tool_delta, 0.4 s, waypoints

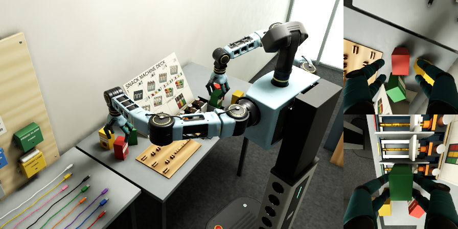R 247 1000 1417, 1 100 0, -81 1 59, 39, tips 18 -27 131, 19 28 131, -19 28 131, -19 -27 131. L -232 1015 1103, 0 100 0, -96 0 28, 64, tips 19 40 131, 19 -40 131, -19 -40 131, -19 40 131. Base. Camera 1948, 0 63 78, 100 -1 0

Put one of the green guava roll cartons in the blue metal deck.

R500503522499501500485t500508498i500486496m500486496r500513497 L500500500500500500501t500500500i500500500m500499500r500500500 B500500500
